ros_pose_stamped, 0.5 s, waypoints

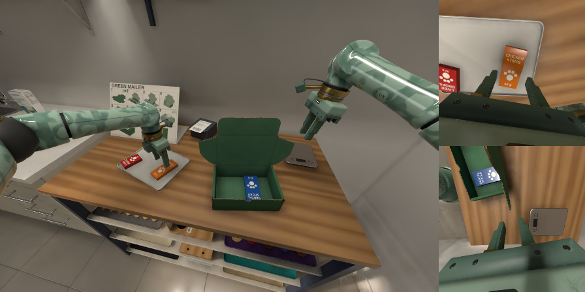R 601 -195 231, -2 15 -99, 99 15 0, 27. L 542 335 67, -1 1 -100, -48 -87 0, 60. Base. Head 11 39. Camera 151 15 503, 76 14 -63, 18 -98 0
right_pose: {position: {x: 0.6014, y: -0.1952, z: 0.2305}, orientation: {x: -0.649, y: -0.757, z: -0.050, w: 0.055}}
right_gripper: {position: 0.0274}
left_pose: {position: {x: 0.5417, y: 0.3353, z: 0.0674}, orientation: {x: -0.968, y: 0.250, z: 0.006, w: 0.001}}
left_gripper: {position: 0.0602}
base: {forward: 0.0000, left: 0.0000, turn_left: 0.000}
head: {pan: 0.183, tilt: 0.680}

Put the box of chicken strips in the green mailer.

right_pose: {position: {x: 0.6019, y: -0.1951, z: 0.2306}, orientation: {x: -0.648, y: -0.758, z: -0.051, w: 0.057}}
left_pose: {position: {x: 0.5404, y: 0.3341, z: 0.0214}, orientation: {x: -0.968, y: 0.251, z: 0.006, w: 0.001}}
base: {forward: 0.0002, left: -0.0003, turn_left: 0.000}
head: {pan: 0.180, tilt: 0.680}
